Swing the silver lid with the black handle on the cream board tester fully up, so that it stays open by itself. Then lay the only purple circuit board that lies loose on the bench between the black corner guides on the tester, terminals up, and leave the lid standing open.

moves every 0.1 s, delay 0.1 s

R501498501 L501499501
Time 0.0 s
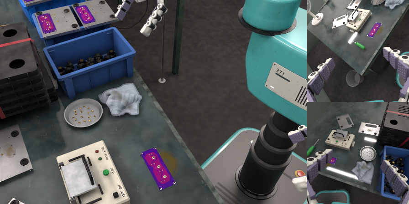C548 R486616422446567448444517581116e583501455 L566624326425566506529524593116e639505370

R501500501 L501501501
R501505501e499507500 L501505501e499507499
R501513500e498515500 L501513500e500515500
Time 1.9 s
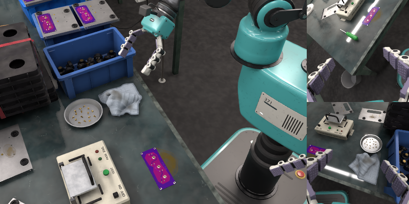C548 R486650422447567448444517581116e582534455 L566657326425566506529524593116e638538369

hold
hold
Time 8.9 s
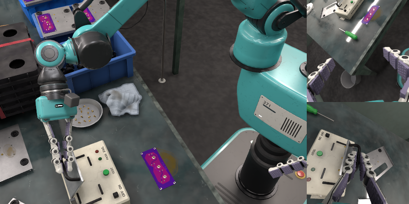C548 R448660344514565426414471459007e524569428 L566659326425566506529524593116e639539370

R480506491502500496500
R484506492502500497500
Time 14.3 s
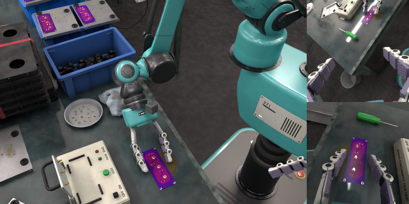C548 R504687365533564431410500456060e526567428 L566659326425566506529524593116e639540370

hold
R500499501500499500481
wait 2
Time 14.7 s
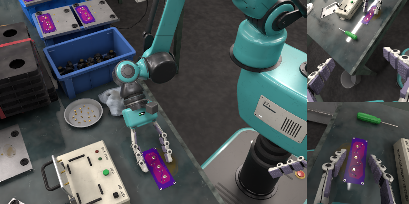C548 R504687365534564431410500456060e526567428 L566659326425566506529524593116e639539370

hold
hold
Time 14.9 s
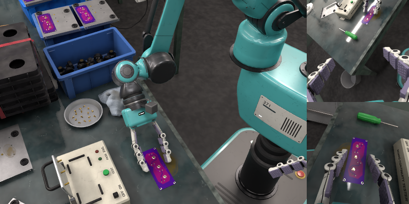C548 R503687365534564431410500456047e526567428 L566659326425566506529524593116e639539370

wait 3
R501493500
R501484500
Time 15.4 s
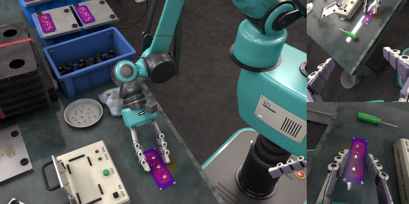C548 R503687365534564431410500456046e526567428 L566659326425566506529524593116e639539370

R501469500
R500457500499500501500
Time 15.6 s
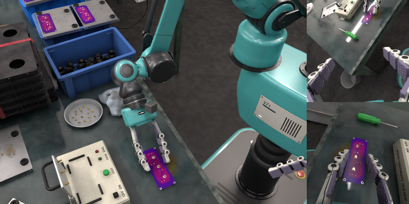C548 R503686365534564431410500456046e526566429 L566659326425566506529524593116e639540370

R492453498499501502500
R480456494
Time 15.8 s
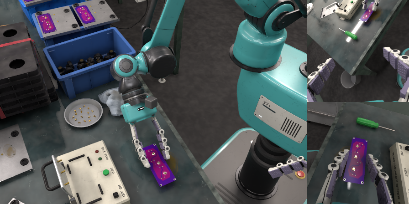C548 R503680365534565432411500455046e530561430 L566659326425566506529524593116e639539370

R461468489498501502500
R445480485498500502500
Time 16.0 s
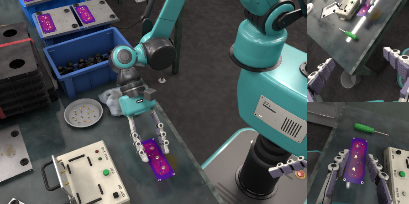C548 R501673364533565431410499456046e535557432 L566659326425566506529524593116e639539370

R433491482498500503500
R429496480
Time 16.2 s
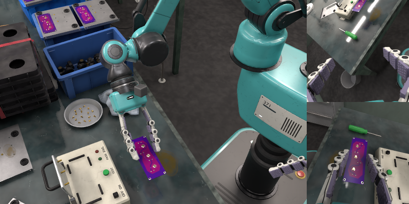C548 R494669362533565431410498456046e535557433 L566659326425566506529524593116e639540370

R429500480498501503500
R432502481
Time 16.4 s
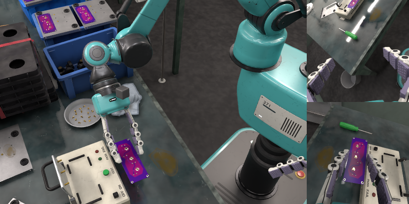C548 R483668359532565431411496455046e530561432 L566659326425566506529524593116e639540370

R441508482499501503500
R452513484499501502500
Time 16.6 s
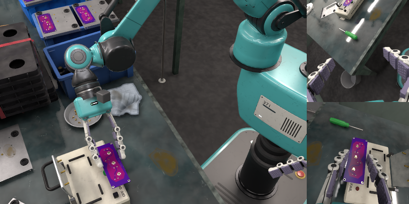C548 R472669356531564430411495455046e526566431 L566659326425566506529524593116e639539370

R466514487
R478512491
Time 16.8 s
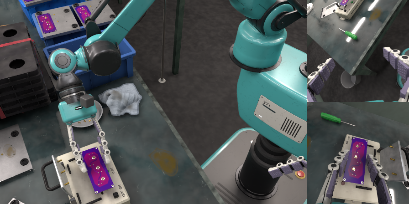C548 R463670353531564430411494455046e521571429 L566659326425566506529524593116e639539370

R489508495
hold
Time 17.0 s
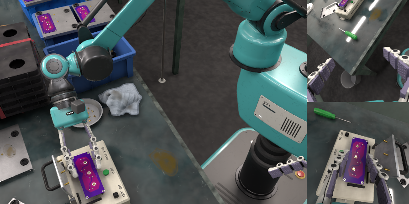C548 R458673351530564430411494456046e519576428 L566659326425566506529524593116e639539370

R499500499
hold
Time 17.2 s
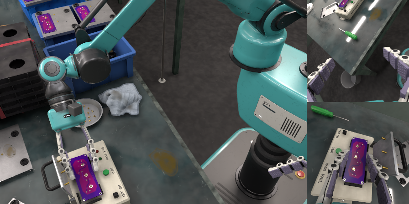C548 R457674351530564429410494456046e518577428 L566659326425566506529524593116e639539370

hold
hold
hold
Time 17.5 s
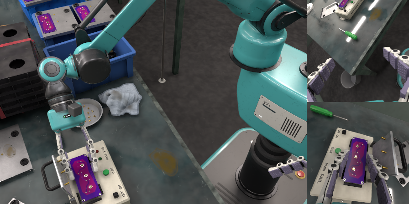C548 R457674351530564429410493456046e518577428 L566659326425566506529524593116e639539370

R500500500
R500501500499500501500
R500503500
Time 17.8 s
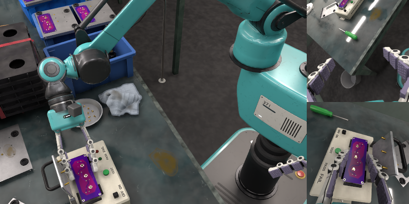C548 R457674351530564429410493456046e518577428 L566659326425566506529524593116e639539370

R500505500
R501505500
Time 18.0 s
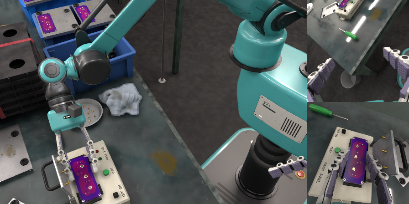C548 R457675351529564429410493456046e517578428 L566659326425566506529524593116e639539370

R501504500
R502501501
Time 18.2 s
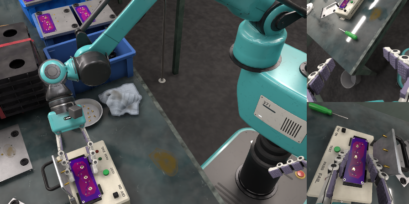C548 R457676351529564429410492456046e517578428 L566659326425566506529524593116e639539370

hold
hold
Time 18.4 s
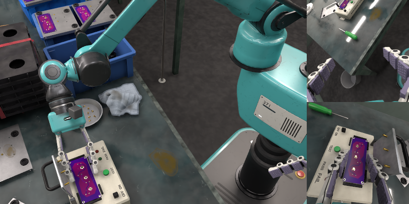C548 R457676351529564429410493456046e517579427 L566659326425566506529524593116e639539370

hold
R501498500500500500500
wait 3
R501498500500500500510
R501499500500500500505
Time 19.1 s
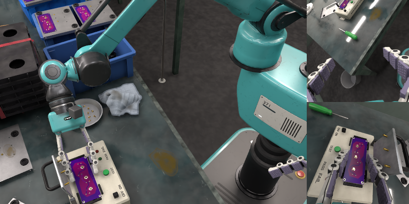C548 R457676351530564429410493456046e517579427 L566659326425566506529524593116e639539370

hold
hold
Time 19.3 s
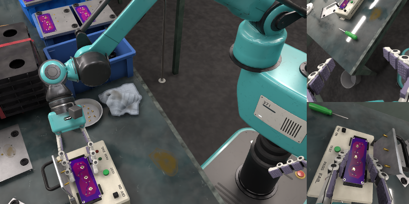C548 R457676351530564429410493456049e517579427 L566659326425566506529524593116e639539370

R501498501
R501494503
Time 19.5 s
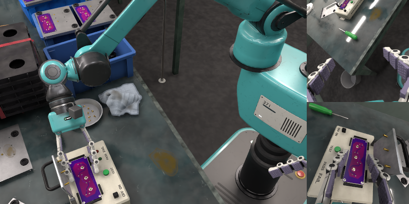C548 R457676351530564429410493456051e517579427 L566659326425566506529524593116e639539370

R501489506
R502478516
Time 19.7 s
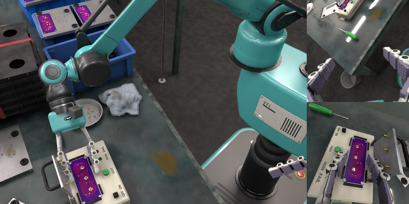C548 R457676351530564429410493456051e517579428 L566659326425566506529524593116e639539370

R503469528500500500521
R505459539
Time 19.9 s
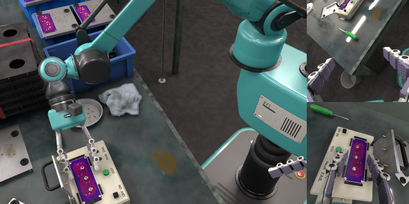C548 R457674352530564429410493456051e518577429 L566659326425566506529524593116e639539370

R506453546500500500540
R506454544500499500540
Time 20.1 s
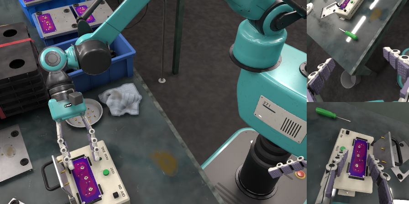C548 R457669358530564429410493457051e520572432 L566659326425566506529524593116e639539370

R507458539500499500540
R505467529500499500540
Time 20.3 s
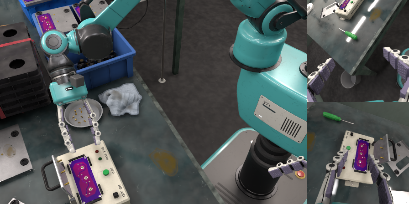C548 R458661365529564429410493457051e523566436 L566659326425566506529524593116e639539370

R505476520500500500539
R503485512
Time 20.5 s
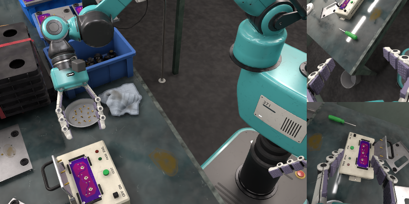C548 R459656370530564429410493456084e526563439 L566659326425566506529524593116e639539370

hold
hold
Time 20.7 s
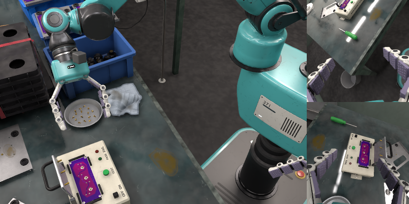C548 R459653373530564429410493456100e528561440 L566659326425566506529524593116e639539370

R501497501
hold
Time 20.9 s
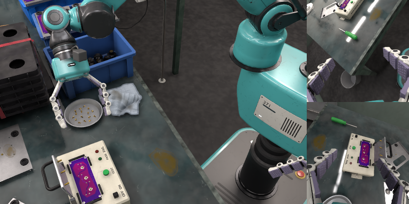C548 R459652373529564429410493456100e528560441 L566659326425566506529524593116e639539370

hold
hold
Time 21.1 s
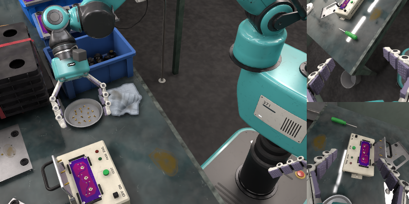C548 R459652373530564429410493456100e528560441 L566659326425566506529524593116e639539370

hold
hold
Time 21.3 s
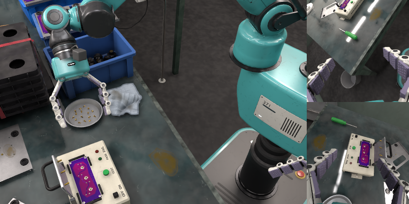C548 R459652373530564429410493456100e528560441 L566659326425566506529524593116e639539370

hold
hold
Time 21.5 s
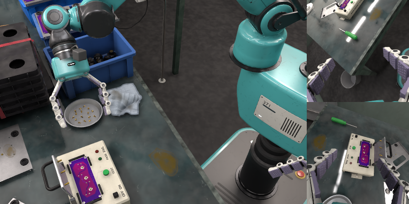C548 R459652373530564429410493456100e528560441 L566659326425566506529524593116e639539370

done
